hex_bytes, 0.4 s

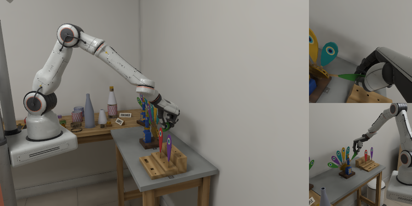R 66 395 1140, -4 97 24, 94 -5 34, 0, tips 21 57 177, 34 77 178, 10 76 178, -15 61 80, -31 59 72. Base. Camera 578, 0 23 97, 100 0 0

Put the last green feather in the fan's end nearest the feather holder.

7D57FB7D27EF7F8804FFF800800800800800800800800800800800800800800800800800800
